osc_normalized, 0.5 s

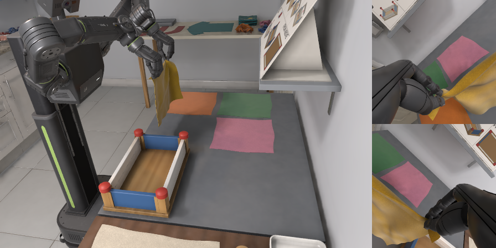R 459 -88 303, 0 0 -100, 100 2 0, 0, tips 13 33 105, 18 44 106, 4 42 104, -11 38 102, -23 40 92. L 455 94 303, 0 0 -100, -100 -2 0, 0, tips 14 -31 104, 19 -42 106, 2 -37 105, -11 -38 103, -24 -40 92. Base. Camera 829 -1072 713, -22 82 -52, 97 22 -7

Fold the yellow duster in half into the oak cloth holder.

[-0.015, -0.005, 0.123, 0.000, 0.000, 0.000, 1.00, 0.000, 0.000, 0.000, 0.000, 0.000, 0.000, 0.000, 0.000, 0.000, 0.000, 0.000, 0.000, 0.000, 0.000, 0.000, -0.017, -0.002, 0.127, 0.000, 0.000, 0.000, 1.00, 0.000, 0.000, 0.000, 0.000, 0.000, 0.000, 0.000, 0.000, 0.000, 0.000, 0.000, 0.000, 0.000, 0.000, 0.000, 0.000, 0.000, 0.000]
